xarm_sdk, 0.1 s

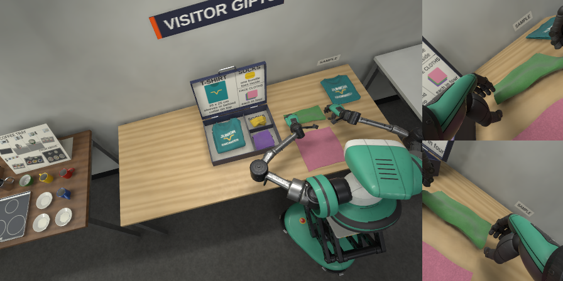R 590 -128 864, 24 10 -97, 97 5 24, 30, tips 15 24 124, 21 69 125, 4 69 125, -12 70 122, -28 72 109. L 592 99 867, 23 -11 -97, -96 11 -24, 46, tips 15 -16 124, 21 -77 125, 4 -77 125, -13 -78 122, -28 -80 109. Base. Camera -147 583 2270, 48 4 -87, -21 -96 -16
right.set_servo_cartesian([589.9, -127.7, 863.6, 165.9, -4.6, 94.2])
right.set_gripper_position(268)
right.move_thumb(15.4, 23.9, 124.5)
right.move_index(21.1, 69.2, 125.1)
right.move_middle(4.1, 69.3, 125.2)
right.move_ring(-12.2, 69.9, 121.8)
right.move_little(-27.8, 72.1, 109.4)
left.set_servo_cartesian([591.9, 98.9, 867.0, -165.9, -4.7, -97.9])
left.set_gripper_position(407)
left.move_thumb(14.9, -16.3, 124.0)
left.move_index(20.8, -77.4, 125.1)
left.move_middle(3.9, -77.1, 125.2)
left.move_ring(-12.6, -77.8, 121.7)
left.move_little(-27.9, -79.8, 109.1)
base.move(0.0, 0.0, 0.0)

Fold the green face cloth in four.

right.set_servo_cartesian([583.2, -134.4, 871.1, 166.9, -4.2, 97.2])
right.set_gripper_position(271)
right.move_thumb(15.3, 23.2, 124.1)
right.move_index(21.2, 70.0, 125.4)
right.move_middle(4.2, 69.8, 125.3)
right.move_ring(-12.1, 70.3, 122.1)
right.move_little(-27.2, 71.4, 108.8)
left.set_servo_cartesian([593.1, 100.5, 876.5, -166.9, -4.2, -102.8])
left.set_gripper_position(409)
left.move_thumb(15.0, -16.0, 124.0)
left.move_index(20.8, -77.5, 125.1)
left.move_middle(3.9, -77.2, 125.2)
left.move_ring(-12.6, -77.9, 121.6)
left.move_little(-27.8, -80.0, 109.1)
base.move(0.1, -0.1, 0.0)
